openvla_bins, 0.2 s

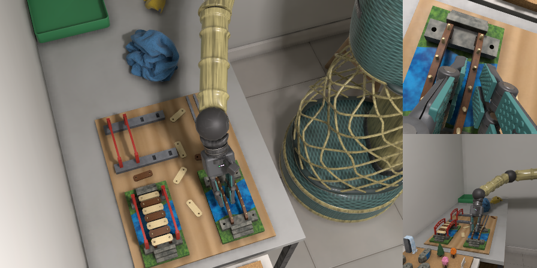R 64 171 1538, 15 86 49, -95 26 -16, 19. Camera 2299, 2 -48 -88

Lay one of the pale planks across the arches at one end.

128 120 113 128 129 130 44
